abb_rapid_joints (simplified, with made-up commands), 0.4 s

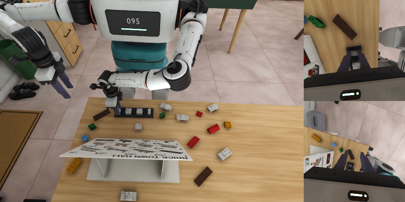R joints 100 77 -93 133 -84 93 -43, 319 -298 217, 0 0 -100, -99 -17 0, 48. L joints 80 -9 -111 92 79 -71 18, 294 -106 25, 0 0 -100, -100 -5 0, 30. Torso joints 358. Base. Camera 697 110 741, -56 -4 -83, -8 100 1
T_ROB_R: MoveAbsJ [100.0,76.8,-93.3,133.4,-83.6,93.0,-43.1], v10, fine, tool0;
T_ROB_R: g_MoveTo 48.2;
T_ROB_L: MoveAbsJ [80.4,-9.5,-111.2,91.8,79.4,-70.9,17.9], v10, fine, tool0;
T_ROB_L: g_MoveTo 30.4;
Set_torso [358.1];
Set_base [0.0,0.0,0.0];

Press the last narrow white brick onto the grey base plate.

T_ROB_L: MoveAbsJ [80.3,-9.5,-111.3,91.7,79.3,-70.9,17.8], v10, fine, tool0;
T_ROB_L: g_MoveTo 41.4;
